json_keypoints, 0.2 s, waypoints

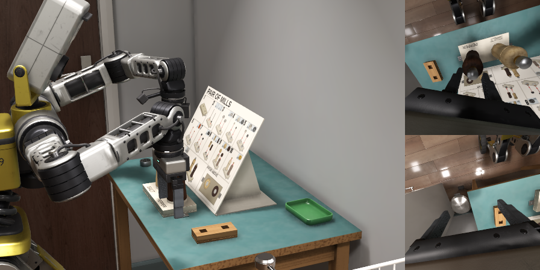R 301 -379 164, 0 0 -100, 0 100 0, 110. L 410 -66 196, 0 0 -100, 45 90 0, 44. Base. Camera -79 -1690 773, 32 90 -31, 94 -34 -2
{"right": {"points": [300.7, -379.2, 284.0, 300.8, -444.2, 164.0, 300.6, -314.2, 164.0]}, "left": {"points": [410.8, -66.3, 316.4, 424.5, -38.0, 196.3, 396.2, -95.0, 196.5]}, "base": [0.0, 0.0, 0.000]}

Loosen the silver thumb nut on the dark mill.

{"right": {"points": [300.8, -379.1, 284.0, 300.8, -444.1, 164.0, 300.7, -314.1, 164.0]}, "left": {"points": [410.7, -65.8, 309.8, 430.8, -41.6, 189.7, 389.6, -90.1, 189.9]}}
